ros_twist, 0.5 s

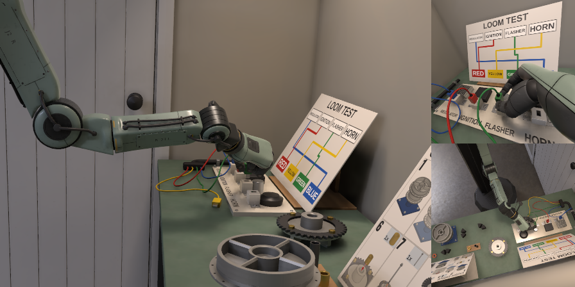R 748 -56 84, 31 64 -70, 91 -42 1, 5, tips 20 39 148, 22 73 150, 9 54 76, -14 52 68. Base. Camera -59 -1164 431, 52 83 -20, 85 -52 5

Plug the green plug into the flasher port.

twist: {linear: {x: 0.000, y: 0.000, z: -0.020}, angular: {x: 0.01, y: 0.02, z: -0.03}}
gripper: {position: 0.000}
thumb: {thumb_x: 0.000, thumb_y: 0.000, thumb_z: 0.000}
index: {index_x: 0.000, index_y: 0.000, index_z: 0.000}
middle: {middle_x: 0.000, middle_y: 0.000, middle_z: 0.000}
ring: {ring_x: 0.000, ring_y: 0.000, ring_z: 0.000}
cmd_vel: {linear: {x: 0.000, y: 0.000}, angular: {z: 0.000}}
